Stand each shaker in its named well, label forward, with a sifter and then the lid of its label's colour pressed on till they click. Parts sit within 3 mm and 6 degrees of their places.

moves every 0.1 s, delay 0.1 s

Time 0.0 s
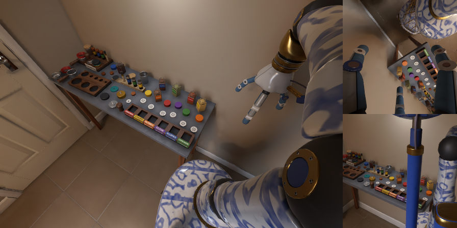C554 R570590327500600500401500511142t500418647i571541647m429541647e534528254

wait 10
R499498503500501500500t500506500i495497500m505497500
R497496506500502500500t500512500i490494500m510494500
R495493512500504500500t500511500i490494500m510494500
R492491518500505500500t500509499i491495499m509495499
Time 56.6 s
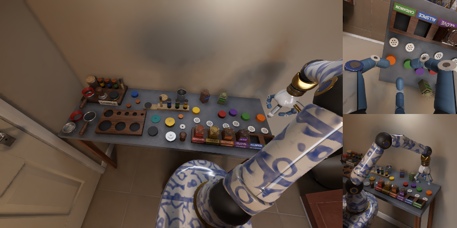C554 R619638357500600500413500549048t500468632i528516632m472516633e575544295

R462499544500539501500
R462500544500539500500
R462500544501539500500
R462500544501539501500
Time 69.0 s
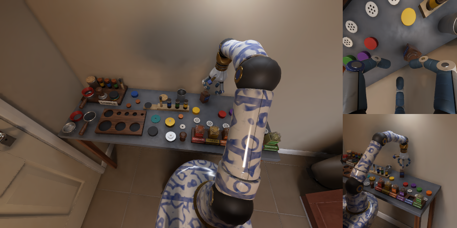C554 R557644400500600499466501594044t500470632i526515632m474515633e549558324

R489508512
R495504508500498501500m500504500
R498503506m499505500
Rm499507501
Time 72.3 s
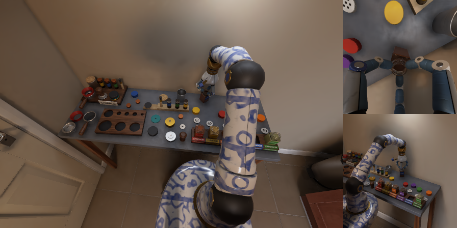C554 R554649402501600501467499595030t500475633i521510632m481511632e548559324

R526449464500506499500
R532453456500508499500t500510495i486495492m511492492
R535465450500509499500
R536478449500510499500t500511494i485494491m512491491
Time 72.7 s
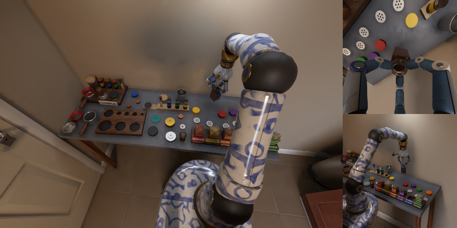C554 R566630385502600502478498597030t500475633i521510632m481511632e550543307

R537489448500511499500
R537497448500511499500t500512493i484493489m513490490
R538500448501510498500
R537500448501510498500t500513493i482493489m514489489
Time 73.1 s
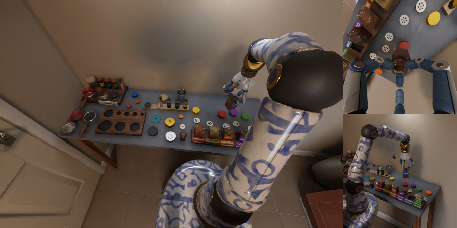C554 R582628363504600504493497600030t500475633i521510632m481511632e551535290

R537499448501511499500t500513492i482492488m515488488
R536499449501510499500t500514492i481492487
R534500451500510499500m516487487
R531502456500509499500t500515491i480491486
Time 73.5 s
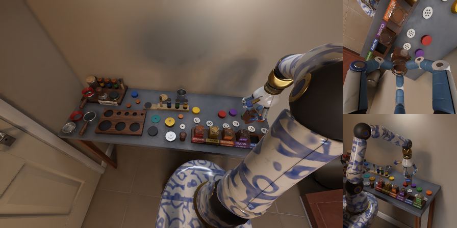C554 R597628342506600505508494599030t500475633i521510632m481511632e551530278

R526508465501507499500
R519517475500505499500
R510529487500503499500
R504535495
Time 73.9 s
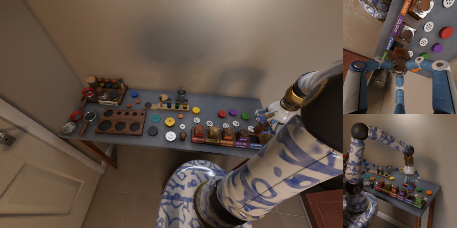C554 R606635330508600506516493598030t500475633i521510632m481511632e552530276

R501528499
R500517500i479492486m516486486
R500508500
hold
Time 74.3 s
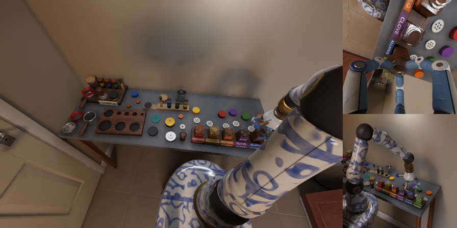C554 R606644330508600506516493598030t500475633i521510632m481511632e555532280

R499500500
hold
R500499500
hold
Rm516485486
hold
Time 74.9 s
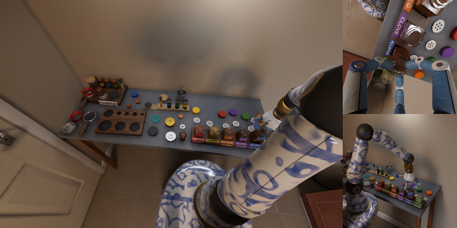C554 R606644330508600506516493598030t500475633i521510632m481510632e555532280

hold
R501500499499511501500
R501501499498520502500
R501502499499515502500
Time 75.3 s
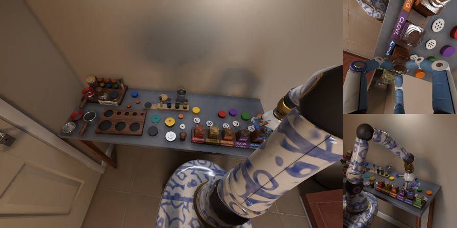C554 R606644330508600504527494596030t500475633i520511632m480509632e556532282

R500503499
R498502498
R497501498
R498502499499500501500
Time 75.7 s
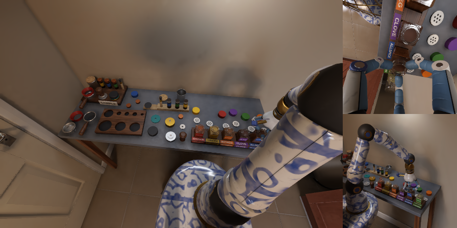C554 R606646329507600503535495593030t500475633i520511632m480509632e556532282

R500504500498500502500
R502507502497500503500
R503508503497500504500i480493486m516487487
R504509503497500504500
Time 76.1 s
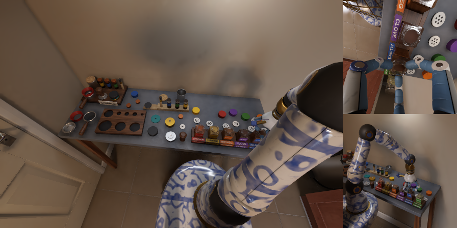C554 R606648329504600500535499594030t500475633i520511632m480509632e559534286

R504508503498500504500
R502506502499500502500i481493487
R501503501499500501500
R500501500m516488488
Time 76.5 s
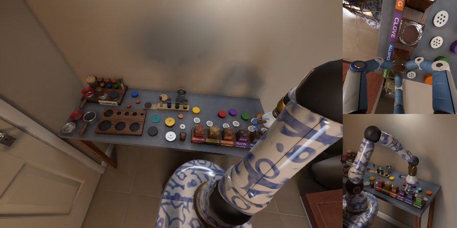C554 R607651330499600497535504594030t500475633i520511632m479508632e562536289

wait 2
R500500500
Rt500511493i485494491m512491491
Rt500504498i495498498m504497498
R500499500t500499500i501500500m499500500
Rt500498500i501501500m499501500
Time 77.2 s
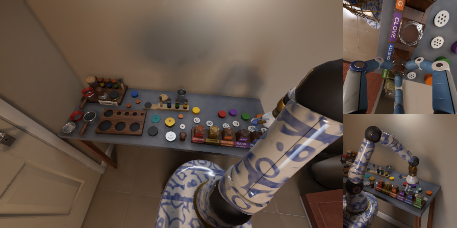C554 R607651330499600496535504593032t500474633i520511632m479509633e562536289

Rt500498500i502501500m498501500
Rt500497500i503502500m497502500
Rt500495500i506503500m494504500
Rt500494499i506504500m494506500
Rt500496499m496505500
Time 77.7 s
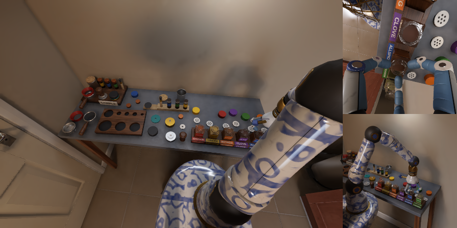C554 R607651330499600496535504593043t500469633i525514632m474513633e562536289

R500499500t500499500
R500494500
R500487501500502500500t500503500i499499500m502500500
R501479505500506499500t500502500i497498499m504499499
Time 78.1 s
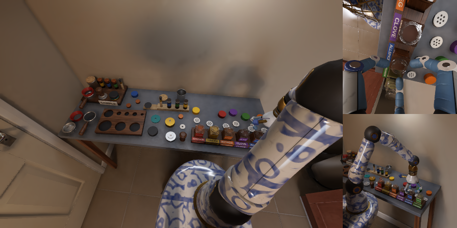C554 R607648330499600496536504593047t500468633i527516633m472515633e561536288

R503477510501512499500i499499500m502500500
R505483517501521500500t500500499i498499499m502499499
R507493523501528500500t500503498i496497498m504497498
R509503527501533499500t500499500i499500500m501499500
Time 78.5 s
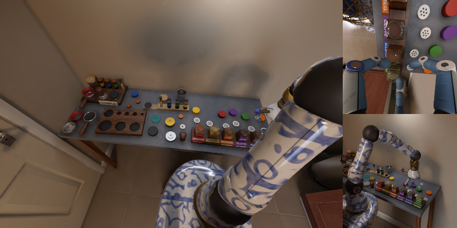C554 R609641337499600498561502579041t500470632i524514631m476514632e560536290

R509513528501535499500t500502499i498499499m502499499
R508527525502531499500t500499501i503502501m497502501
R506539521502525499500
R504543513501515500500
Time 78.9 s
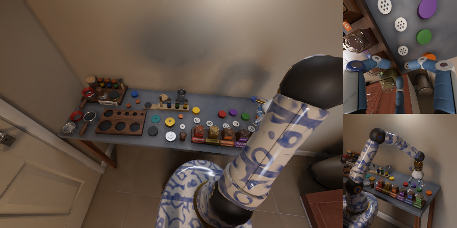C554 R613652348500600499590501543042t500470632i525515632m475514632e563543302

R502542507501508500500
R501533502i500500501
R500520500501501499500
R500509500
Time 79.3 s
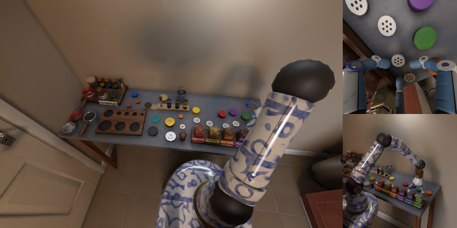C554 R613666350500600499593500536044t500470633i526515633m474515632e567550309

hold
hold
R499500499
hold
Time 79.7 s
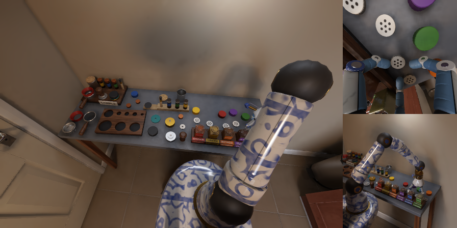C554 R613667350500600500593500536044t500470633i526515633m474515632e567550309

R500500500
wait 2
R499503500
R499507499
R499513499
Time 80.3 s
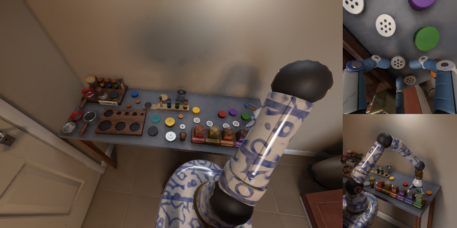C554 R613668350500600500593500536044t500470633i526515633m474515632e568550309

R499517499
R500515500
R501510500
hold
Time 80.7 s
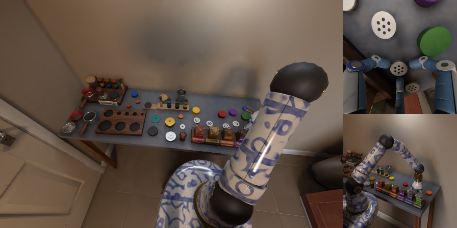C554 R613674349500600500593500536044t500470633i526515633m474515632e570553312

R500501499
Rt500504500i498499500m502499500
Rt500506500i496498500m507496500
R500501500m504498500
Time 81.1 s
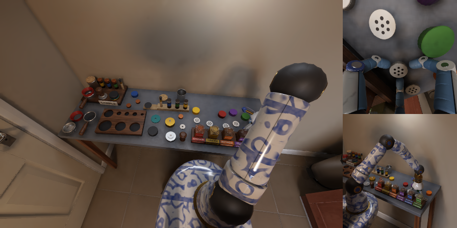C554 R613675349500600500593500536039t500473632i524514632m476514632e570553312

Rt500504500i496498500m504498500
Rt500499500i500499500m500499500
Rt500500499i497498498m503498498
Rt500502498i494496497m506496497
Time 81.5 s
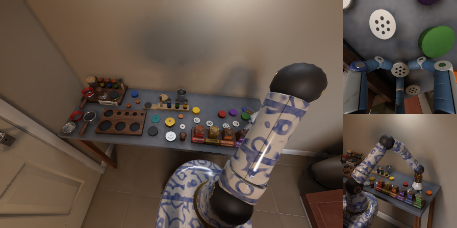C554 R613675349500600500593500536035t500474632i523513632m478513632e570553312

Rt500504498i493496497m507496497
hold
hold
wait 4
R500494500
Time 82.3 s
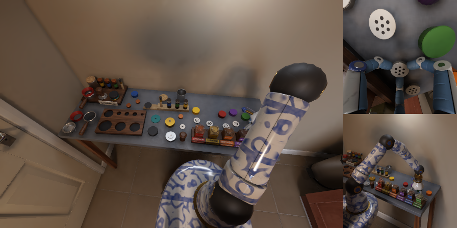C554 R613675349500600500593500536033t500475631i522512632m479512631e570553312

R500485500
R500472499500499500500
R499460498500497500500
R498453494500491500500
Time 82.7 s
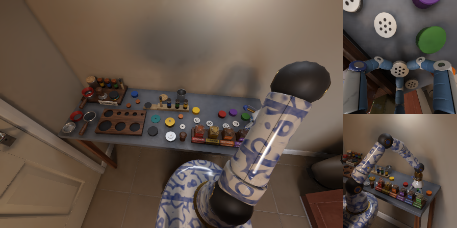C554 R613666349500600500593500537033t500475632i522512632m479512632e566548307

R497452490499484500500
R496453485499476500500
R494456481499469500500
R493467477499464500500
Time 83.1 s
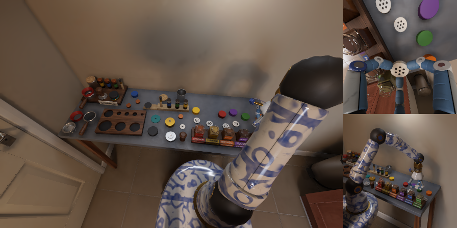C554 R611646344501600500578499562033t500475632i522512632m479512632e561538294

R493480477499463500500
R493491479499464501500
R494498480499468501500
R495501484499474500500
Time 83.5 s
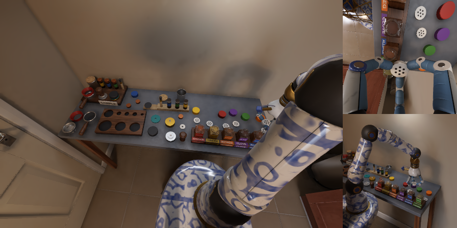C554 R608638335500600500536500593033t500475632i522512632m479512632e558534284

R496503489499481500500
R498509494499489500500
R500514498
R500513500
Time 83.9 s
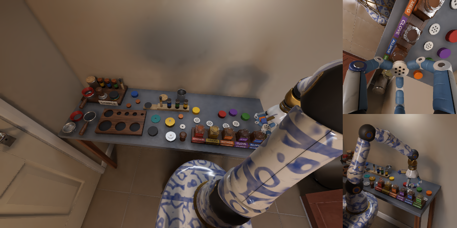C554 R607641331500600499512501599033t500475632i522512632m479512632e558533283

R500509500500500500500
R500505500
hold
R500500500
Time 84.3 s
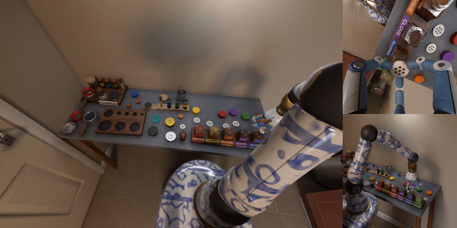C554 R607644331500600499512501599033t500475632i522512632m479512632e559534284

hold
R500500500
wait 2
R501506499
R501512498
R501511499
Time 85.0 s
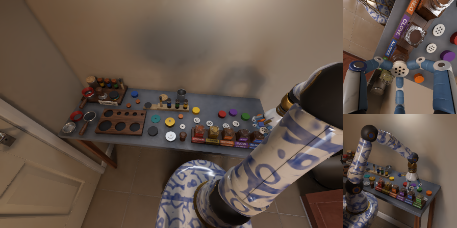C554 R607646330500600499512501599033t500475632i522512632m479512632e560535286

R500508500
R500507500
R500506500
R500504500
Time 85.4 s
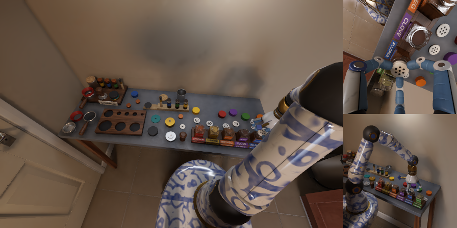C554 R607650330500600499512501599033t500475632i522512632m479512632e561535287

R500503500t500503499i496497498m504497498
Rt500501499i499499499m502499499
R500500500t500499500i500501500m500501500
Rt500499500i501501500m499501500
Rt500498500i501501500m498501500
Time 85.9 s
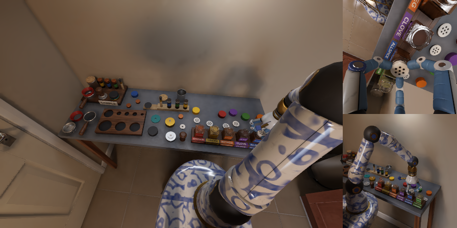C554 R607651330500600499512501599037t500473632i523513632m478513632e562536287

Rt500497500i502501500m498501500
Ri502501500m498501500
R500499500i502501500m498501500
R499494500m498501500
R498488500501500500500t500497501i500500501m500501501
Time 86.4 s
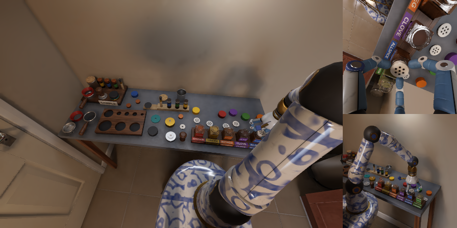C554 R607650330500600499512501599041t500471632i525514632m475514632e561535287

R499488500t500503501i496498501m504498501
R500493501t500502501
R500497501t500503500i495498500m504497500
Rt500505500i495497500m505497500
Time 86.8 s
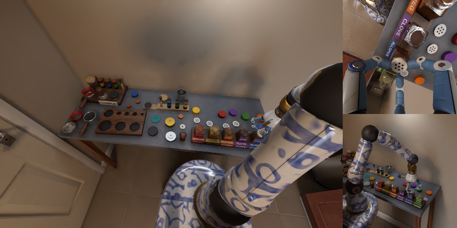C554 R607646330500600500512500599035t500472633i521512633m479512633e560534285

Ri495497500m505498500
Rt500504500i495497500m505498500
Rt500504500i495497500m505497500
Rt500504500i495497500m505497500
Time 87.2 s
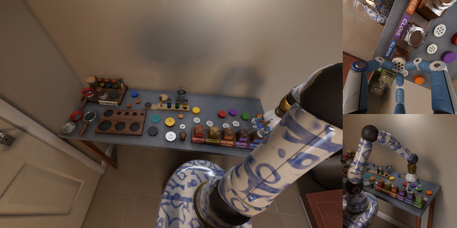C554 R607646330500600500512500599023t500478633i515509633m485509633e560534285

R500501500t500504500i495497500m505497500
R500502500t500504500i495497500m505497500
R500502500t500505500i495497500m505497500
R500503500t500505500i495497500m505497500
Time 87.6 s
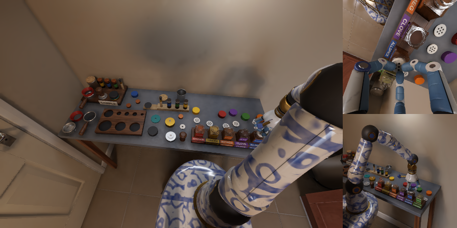C554 R607647330500600500512500599010t500483633i510505633m490506633e560534285

R500505500t500505500i495497500m505497500
R501507500t500505499i495497499m505497499
R501508501t500505500
R501511500t500505500
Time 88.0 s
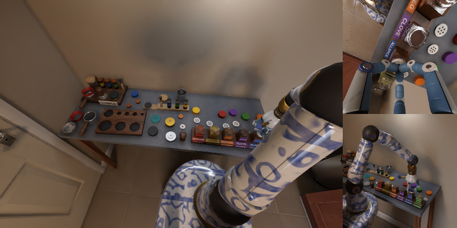C554 R607649331501600500512500599000t500490632i507502632m494502632e561535287

R500514500t500504500
R500516500t500504500
R501516500
Rt500504501
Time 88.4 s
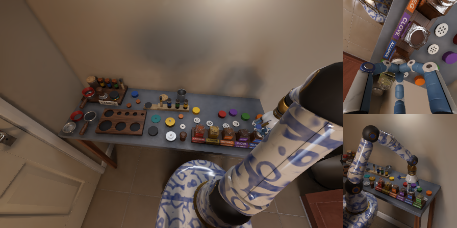C554 R608649331501600501512499599000t500491632i507503632m494503632e562535287

Ri500501501m500501501
hold
Ri500501501
R501512502i501501501m499500501
R500507502t500500502i502501502m497501502
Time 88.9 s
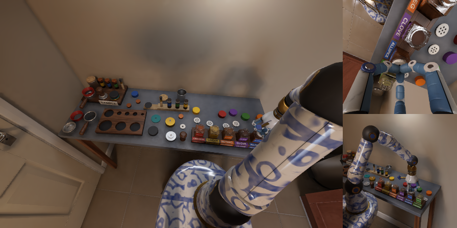C554 R608649331501600500512500599000t500493631i508504631m493505631e562535287

R502498502500502501500t500490502i507504502m491504502
R504487504500506501500t500481503i514508502m485507502
R509477506500514500500t500476501i517510501m482509501
R514472509500523500500t500485500m487507500
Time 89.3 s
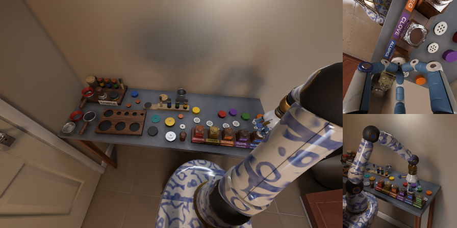C554 R608645331500600500519500598024t500479634i517510633m483510633e560535285

R519479513500530500500t500495499m493504500
R523488516500535500500
R525499517500538500500
R525509517500539500500
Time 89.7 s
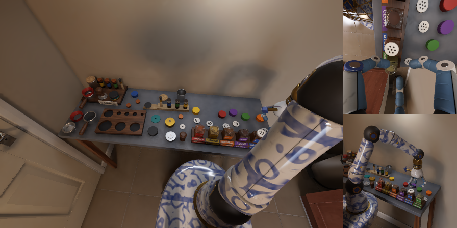C554 R617638337500600500561500579045t500469633i526515633m474515633e563538292

R524523517500538500500
R524537517501537500500
R520545514501531500500
R515547510501523499500
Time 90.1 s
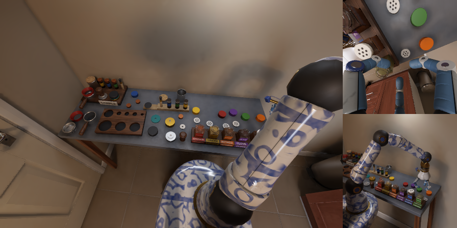C554 R628650345499600500594501534045t500470633i526515633m474515633e571548304

R509540506501514499500
R504528503500507499500
R501515501
R500506500
